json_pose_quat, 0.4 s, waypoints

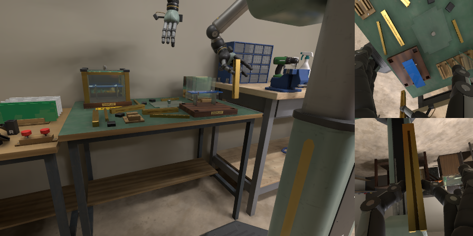R 416 -141 1002, -78 3 -62, -7 -100 4, 17, tips 0 -19 144, 23 78 145, 0 16 146, -23 78 145. L 621 137 1138, 2 4 -100, 84 -54 -1, 126, tips 0 76 145, 23 -74 147, 0 -74 147, -23 -74 147. Base. Camera -308 513 1027, 87 -40 -29, -41 -91 3
{"right": {"position": [0.416, -0.141, 1.002], "rotation": [0.005, 0.900, -0.039, -0.434], "gripper": 0.017, "thumb": [0.000, -0.019, 0.144], "index": [0.023, 0.078, 0.145], "middle": [0.000, 0.016, 0.146], "ring": [-0.023, 0.078, 0.145]}, "left": {"position": [0.621, 0.137, 1.138], "rotation": [0.012, -0.876, -0.481, -0.016], "gripper": 0.126, "thumb": [0.000, 0.076, 0.145], "index": [0.023, -0.074, 0.147], "middle": [0.000, -0.074, 0.147], "ring": [-0.023, -0.074, 0.147]}, "base": [0.000, 0.000, 0.000]}

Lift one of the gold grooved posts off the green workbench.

{"right": {"rotation": [0.010, 0.912, -0.029, -0.408], "gripper": 0.002, "thumb": [0.000, 0.000, 0.136], "middle": [0.000, -0.014, 0.131], "ring": [-0.023, 0.079, 0.145]}, "left": {"ring": [-0.023, -0.073, 0.147]}}
